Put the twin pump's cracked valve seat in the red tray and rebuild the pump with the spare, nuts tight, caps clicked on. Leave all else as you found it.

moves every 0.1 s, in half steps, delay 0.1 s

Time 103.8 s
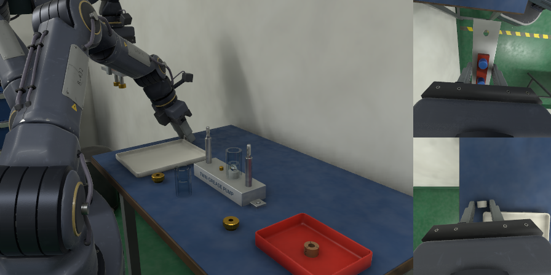C520 R483590506537588529561500421034e438508421 L431547534500600500416500446043e367498490

hold
hold
hold
R500496497
R500486497
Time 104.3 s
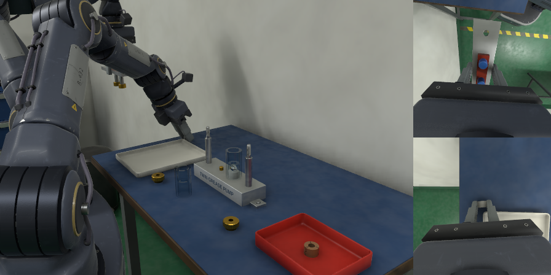C520 R483590506537588529561500421021e438508421 L431547534500600500416500446043e367498490

R501474494500504500500
R512460486498516504500
R524452475494532509500
R536462467489550523500
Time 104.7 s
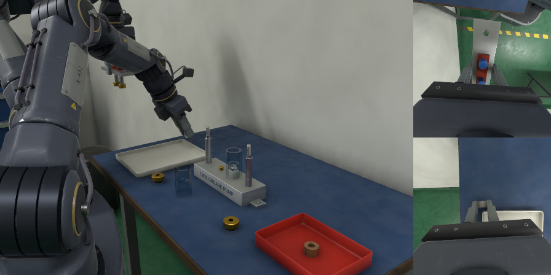C520 R485584505537590524554500416021e439506420 L431547534500600500416500446043e367498490

R537476466486562535500
R537486466489564543500
R534490466492564547500
R534492466499562550500
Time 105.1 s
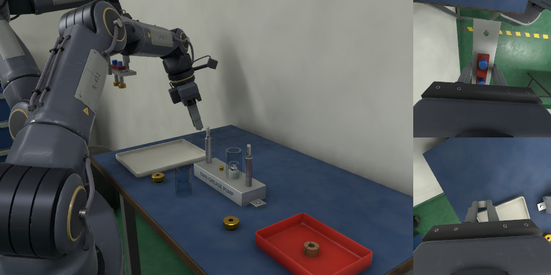C520 R493579498518598503511501401021e455514424 L432547534500600500416500446043e367498490

R534494466504562551500
R533496467510560552500
R534498468517558552500
R534500468523556550500e561470444
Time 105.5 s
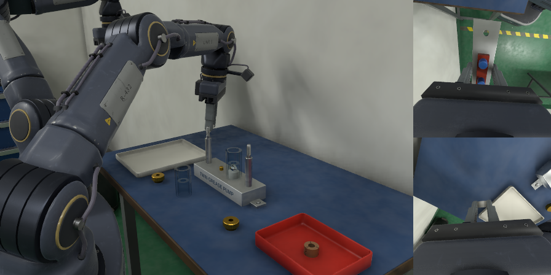C520 R500579491481598507465500406021e473514418 L432547534500600500416500446043e367498490

R536502467529556548500
R539506465537554548500
R539512465543546546500
R536520467540532538500
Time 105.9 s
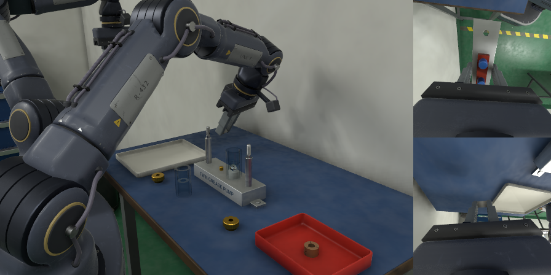C520 R509580484457580542430500428021e487507402 L431547534500600500416500446043e367498490

R531524471534518530500
R519522479523506518500
R511522487510500507500
R501516494
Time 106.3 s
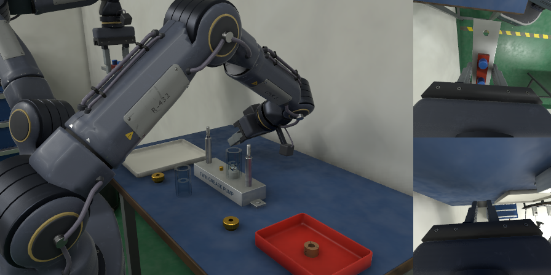C520 R515585479449559563422500437021e498511394 L432547534500600500416500446043e367498490

R500510497500500500500
hold
hold
R498498497
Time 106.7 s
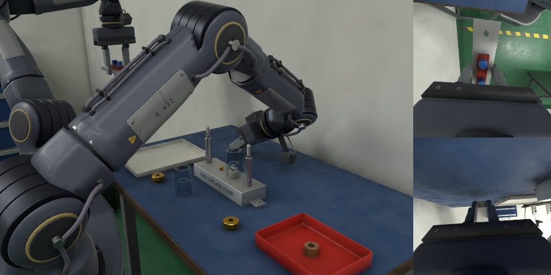C520 R515587479449559563422500437021e498512394 L431547534500600500416500446043e367498490

hold
R499500498
R499506498
R499510498
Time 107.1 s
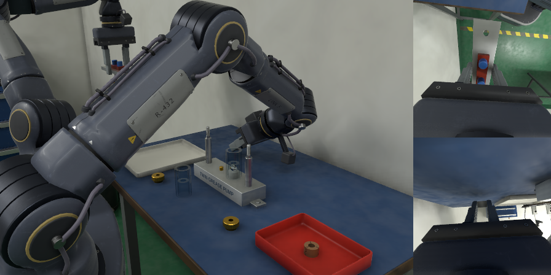C520 R515588479449559563422500437021e498512394 L431547534500600500416500446043e367498490

R499510498
R500508497
R499506496
hold
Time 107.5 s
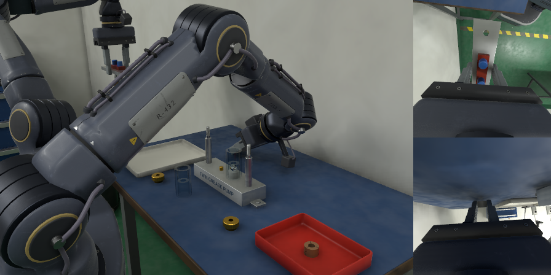C520 R515590479449559563422500437021e499513394 L432547534500600500416500446043e367498490

R499500498
hold
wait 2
R498498497501500502511
hold
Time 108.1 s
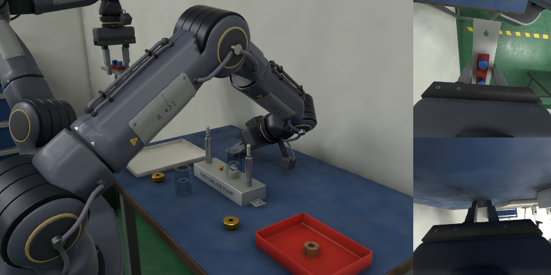C520 R515591479449559563422500437021e499513395 L431547534500600500416500446043e367498490

hold
hold
hold
hold
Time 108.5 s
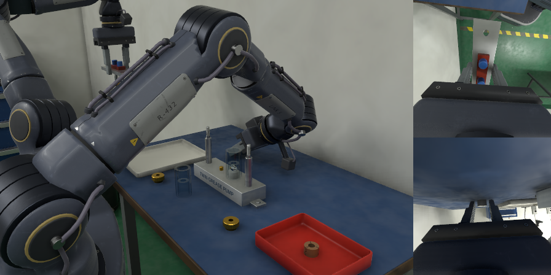C520 R515591479449558563422500437032e499514394 L431547534500600500416500446043e367498490

R499490498
R499474498
R502456489495500493500
R506442474485498486500
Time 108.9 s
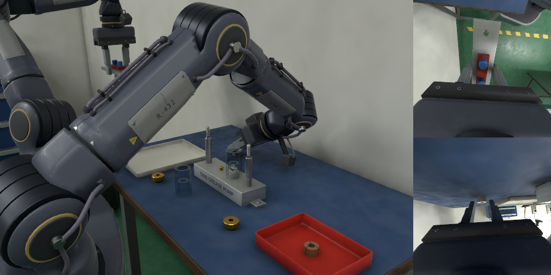C520 R515586478450560562422500437032e498510393 L432547534500600500416500446043e367498490

R506442457471484474500
R508452443458464459500e442468529
R509464434454446447500e440478540
R507476434460434445500e444482535
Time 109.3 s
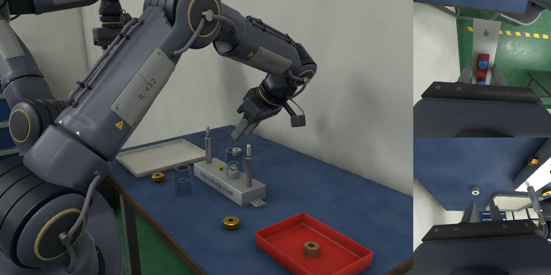C520 R517575468460586532439501420032e486502397 L431547534500600500416500446043e367498490

R503482436470426445500
R501486440479422446500
R498492442489418454500
R494494440496412461500
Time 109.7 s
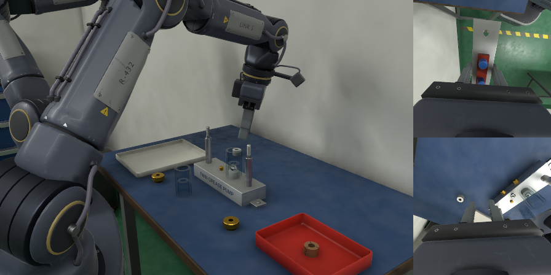C520 R518573455488599502494501400032e474494397 L431547534500600500416500447043e367498490

R489498444501410474500
R485502444502404486500
R480512448500412497500
R475518454500426500500
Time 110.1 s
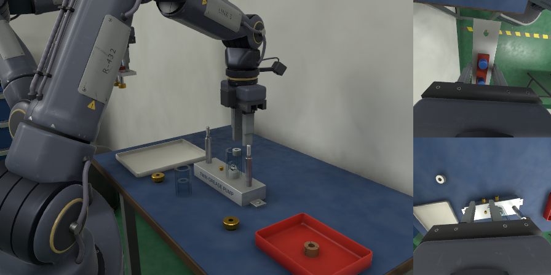C520 R515574443500600500557500418032e471487385 L432547534500600500416500447043e367498490

R474522467500448500500
R479520478500476500500
R488516487
R493512493
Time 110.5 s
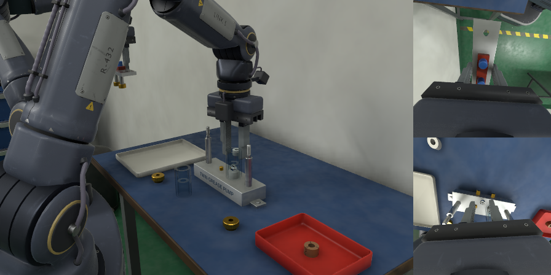C520 R511578438500600500575500434032e471485380 L431547534500600500416500447043e367498490

R496508498
hold
hold
hold
R499508496500500500492
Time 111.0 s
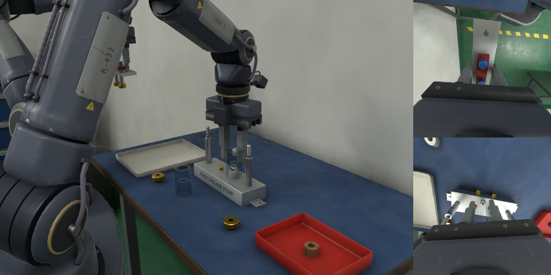C520 R510579438500600500575500434032e471485380 L431547534500600500416500446043e367498490

R499518496
R500520497
R502514499
R499510498
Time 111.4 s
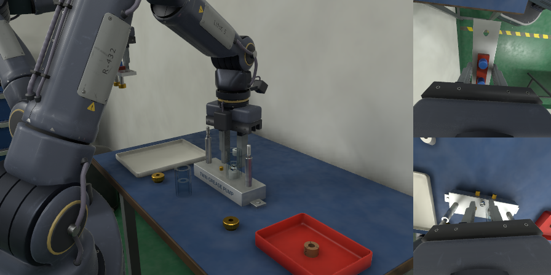C520 R510583438500600500575500434024e472486382 L431547534500600500416500446043e367498490

R498506497
hold
R500500497
hold
hold
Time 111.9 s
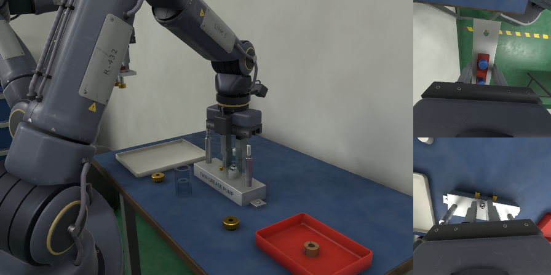C520 R511584438500600500575500434024e472486382 L431547534500600500416500446043e367498490

R499498498500500500485
hold
hold
hold
R499498498
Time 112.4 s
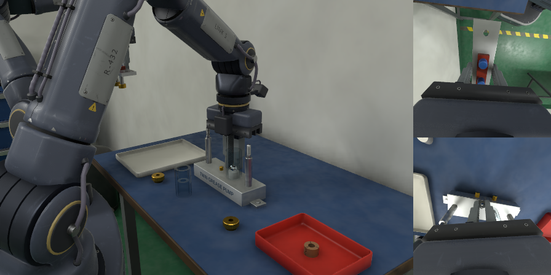C520 R510584438500600500575500434012e472486382 L431547534500600500416500446043e367498490

R500488500
R503476505
R510470527
R513470552500498500500
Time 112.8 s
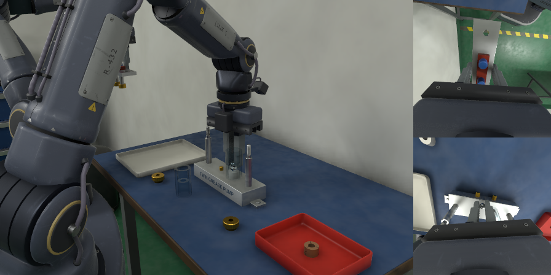C520 R511581439500600500575500434012e472486383 L431547534500600500416500446043e367498490

R513476567500484500500
R511484573502468499500
R508492573502446499500
R506496570500428500500
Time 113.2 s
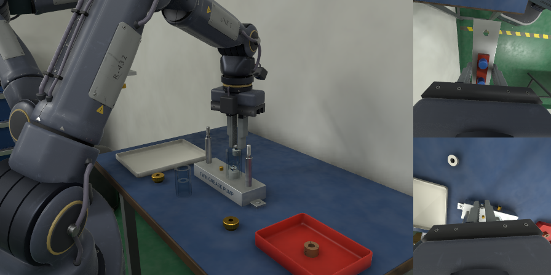C520 R514577454500600500585500447012e476493393 L432547534500600500416500446043e367498490

R504498564500420500500
R502502555502418499500
R502504550502418499500
R501508549502422499500
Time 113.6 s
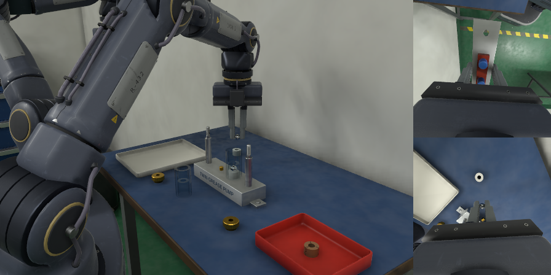C520 R515577468500600500600500505012e481501401 L432547534500600500416500446043e367498490

R501512546500430500500
R500514537500442500500
R499516526502466499500
R497516517503484500500
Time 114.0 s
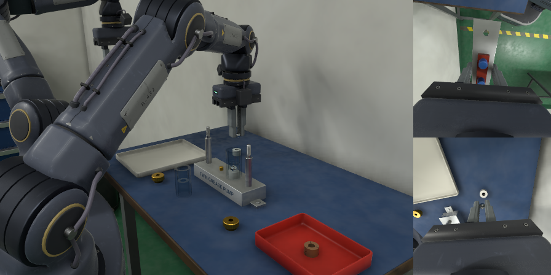C520 R515580478500600499587500550012e484509407 L432547534500600500416500446043e367498490

R499510508
R498508501
hold
hold
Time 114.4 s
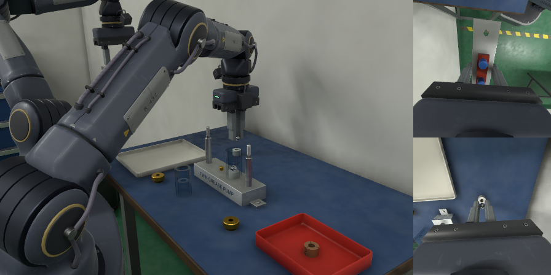C520 R515583480500600500585500553012e484511408 L431547534500600500416500446043e367498490

hold
R499510496
R499522496
R499524496
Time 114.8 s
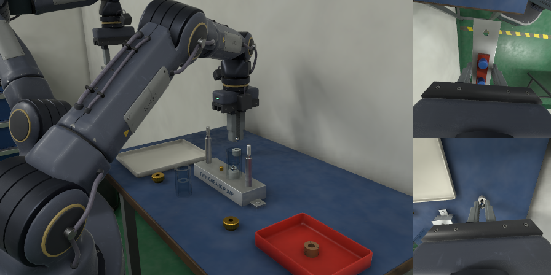C520 R515585479500600500585500553012e485511408 L431547534500600500416500446043e367498490

R499516496
R500512497
R499508498
hold
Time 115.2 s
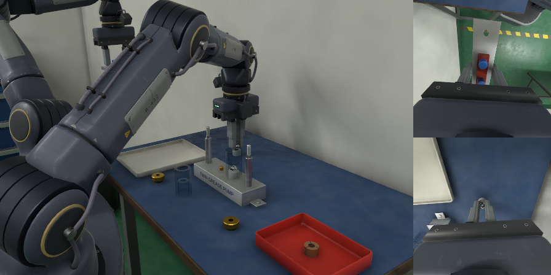C520 R515588479500600500585500553012e485512409 L432547534500600500416500446043e367498490

hold
hold
R499498498500500500526
hold
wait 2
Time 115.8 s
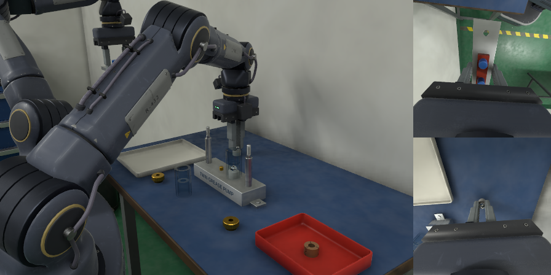C520 R515589479500600500585500553022e485512409 L432547534500600500416500446043e367498490

hold
hold
R499500496
R501504494
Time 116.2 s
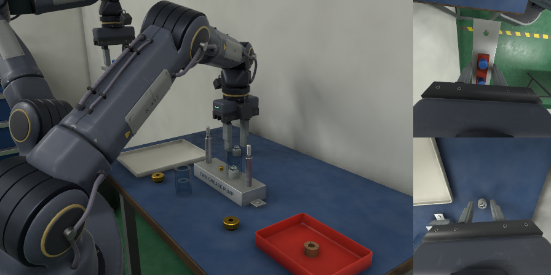C520 R515589479500600500585500553038e485512409 L431547534500600500416500446043e367498490

R501508494
R501510494
R499508496
R500506497e493502507
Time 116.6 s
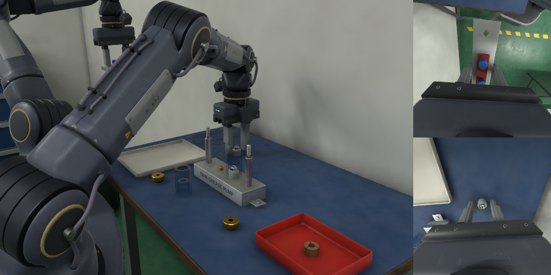C520 R515591479500600500585500553038e486512408 L432547534500600500416500446043e367498490

Re493502507
hold
hold
R499498498500500500478
hold
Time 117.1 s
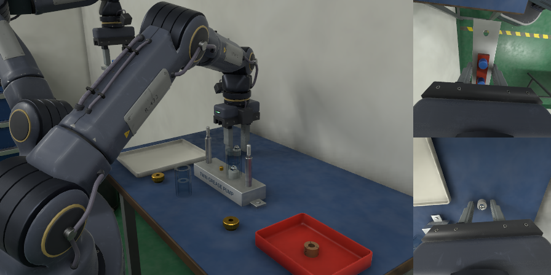C520 R515591479500600500585500553038e485512409 L432547534500600500416500446043e367498490

hold
hold
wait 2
R499496496500500500495
R499478496
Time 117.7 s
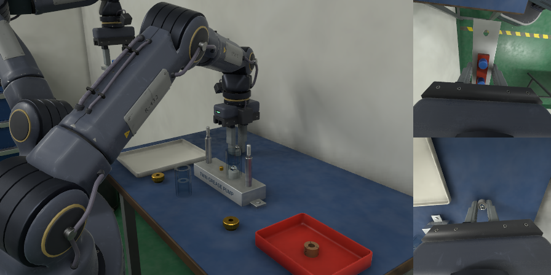C520 R515591479500600500585500553021e485512409 L432547534500600500416500446043e367498490

R497456492
R492430479
R488416459
R482422437
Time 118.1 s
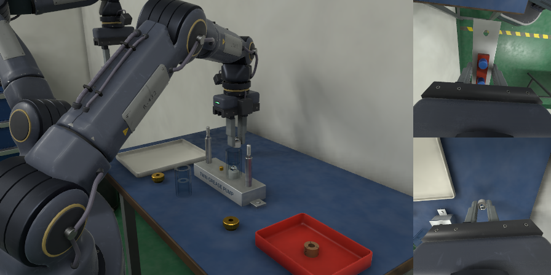C520 R515581476500600500585500553021e483505404 L432547534500600500416500446043e367498490

R475440417
R471460405
R469478399499500498500
R471500398
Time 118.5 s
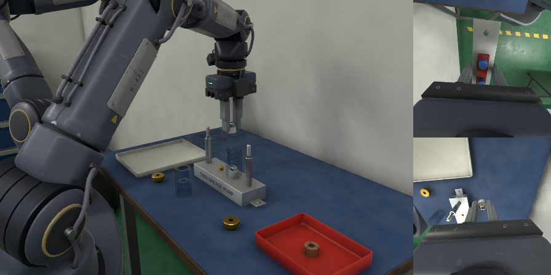C520 R510569458500600500585500553021e478491385 L431547534500600500416500447043e367498490

R472518399
R478536425
R485544452
R491540474
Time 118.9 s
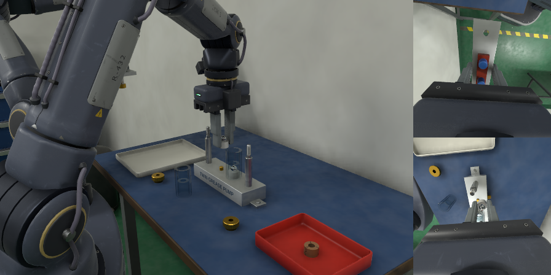C520 R504575440500600500585500553021e476485373 L431547534500600500416500447043e367498490

R497528490
R499518496
R500510497
R499504498
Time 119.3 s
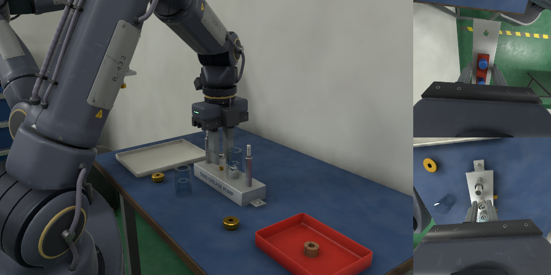C520 R504581438500600500585500553021e477486374 L432547534500600500416500447043e367498490

hold
hold
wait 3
R498500501
hold
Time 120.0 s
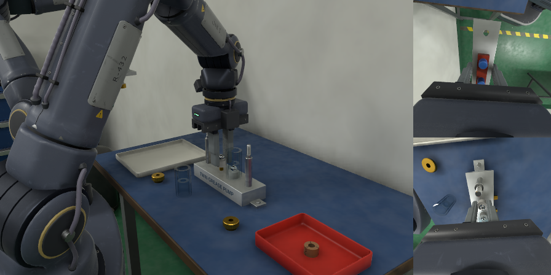C520 R504581438500600500585500553021e477486374 L431547534500600500416500446043e367498490

R499502498
R498504497
R498506497
R499506498
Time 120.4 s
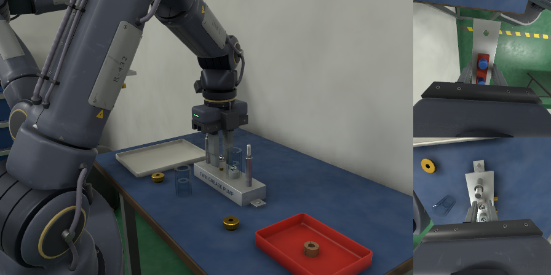C520 R504582438500600500585500553021e477486375 L431547534500600500416500446043e367498490

R500506497
R500506497
R499504498
R499502498
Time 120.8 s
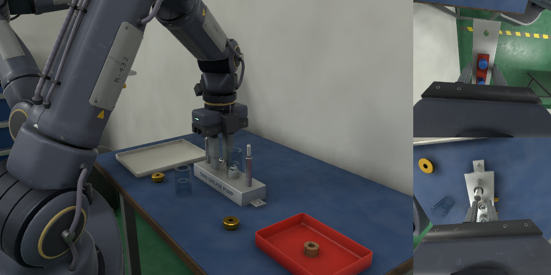C520 R504584438500600500585500553021e477487375 L431547534500600500416500446043e367498490

hold
hold
R499500498501500502527
hold
hold
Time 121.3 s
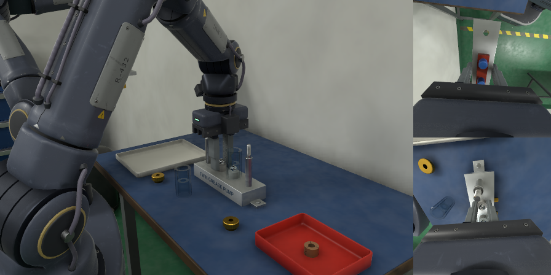C520 R504584438500600500585500553021e478487375 L431547534500600500416500447043e367498490

hold
hold
hold
hold
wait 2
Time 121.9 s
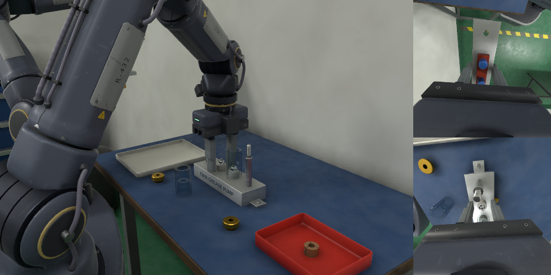C520 R504584438500600500585500553048e478487375 L431547534500600500416500446043e367498490

hold
R499490496
R499472496
R493458493
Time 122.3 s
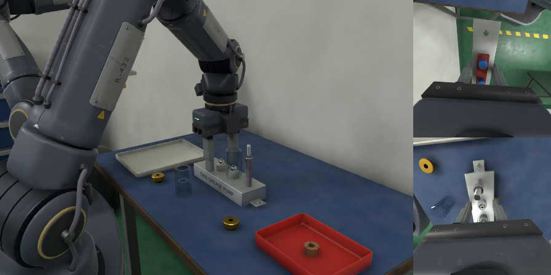C520 R504582438500600500585500553048e477486374 L432547534500600500416500446043e367498490

R481450487
R459454473
R433466457
R423482452
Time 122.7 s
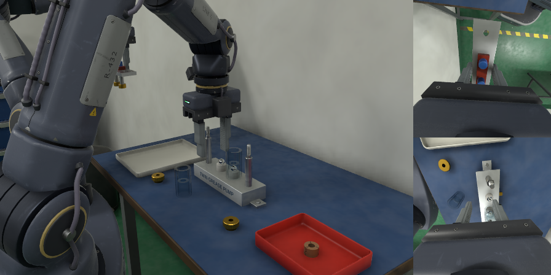C520 R495573433500600500585500553048e471482365 L431547534500600500416500446043e367498490

R434496456
R451506466
R469512478
R485512489
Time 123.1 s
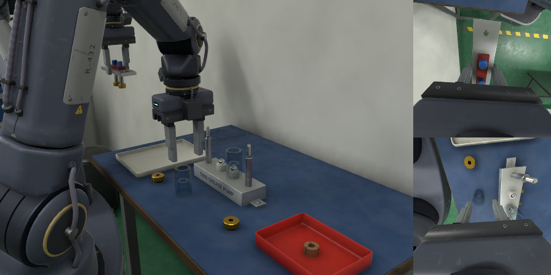C520 R484573426500600500585500553048e466479358 L431547534500600500416500447043e367498490

R494510495
R498506497
R499504498
hold
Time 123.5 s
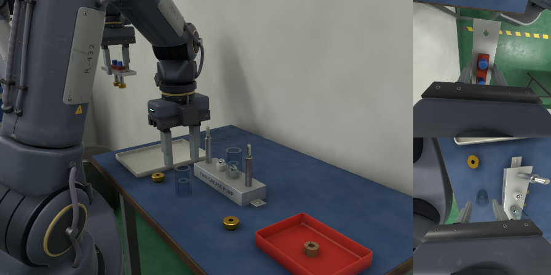C520 R484575425500600500585500553048e466479359 L431547534500600500416500446043e367498490

hold
hold
R499514498
R500528497
R500530497
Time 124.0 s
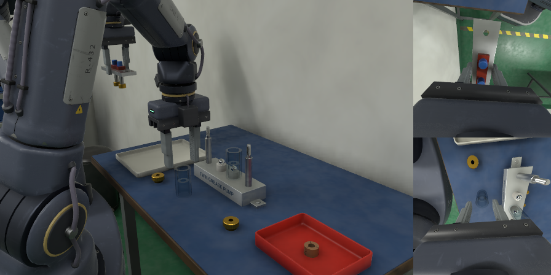C520 R484577426500600500585500553048e467480360 L431547534500600500416500446043e367498490

R499522498
R499516498
R500510497
R500506497
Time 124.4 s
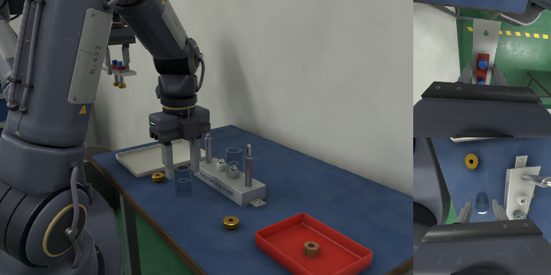C520 R484582426500600500585500553048e468480362 L431547534500600500416500446043e367498490

hold
hold
hold
R499498498500500500480
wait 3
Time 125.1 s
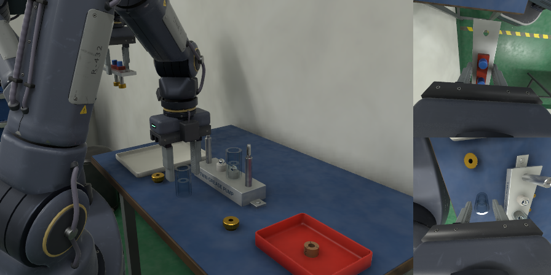C520 R484583426500600500585500553048e468480362 L431547534500600500416500446043e367498490

hold
hold
hold
hold
R499488498
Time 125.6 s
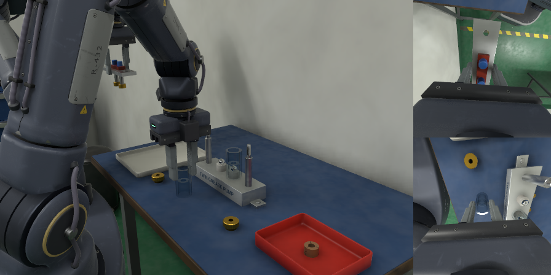C520 R484583426500600500585500553032e468480362 L431547534500600500416500446043e367498490

R499470498
R507448503
R520428510
R538426522
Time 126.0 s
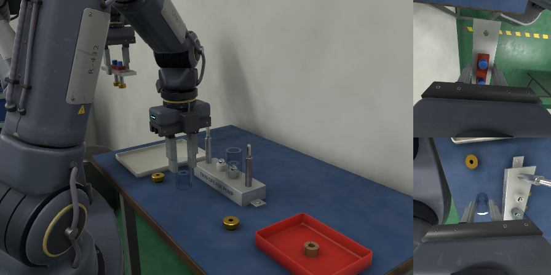C520 R485575426500600500585500553032e467480359 L431547534500600500416500446043e367498490

R557438535e509504526
R569462542
R570484543
R558506532500500497500
